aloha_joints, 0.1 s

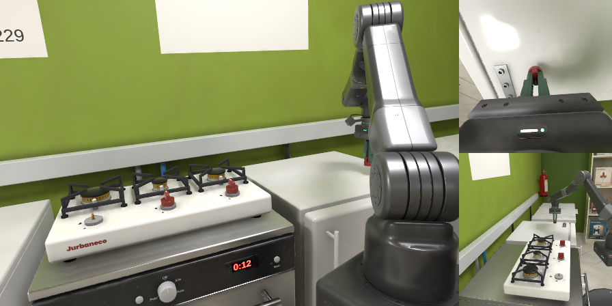R joints 48 51 63 0 66 58, 422 -502 914, 0 0 -100, 96 -28 0, 9. Torso joints 444. Base. Camera -159 528 1215, 80 -56 -23, -58 -81 -7
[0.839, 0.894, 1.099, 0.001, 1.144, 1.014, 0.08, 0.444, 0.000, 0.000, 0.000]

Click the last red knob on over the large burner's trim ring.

[0.767, 0.779, 1.215, 0.002, 1.145, 0.973, 0.00, 0.444, 0.000, 0.000, 0.000]
